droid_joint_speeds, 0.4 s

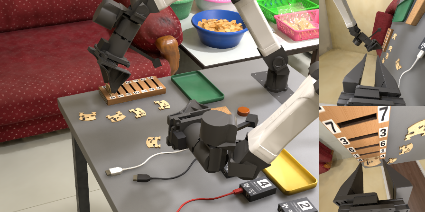R joints -13 32 83 34 81 -15, 546 -396 43, 52 4 -85, -7 100 0, 56. L joints 26 42 103 -58 28 92, 438 -71 138, 5 -100 2, -1 -2 -100, 28. Camera 890 871 797, -31 -79 -53, -94 35 2

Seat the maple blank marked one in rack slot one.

[0.00, -0.01, 0.00, 0.04, 0.00, 0.00, 0.17, 0.00, 0.00, 0.00, 0.00, 0.00, 0.00, 0.63]
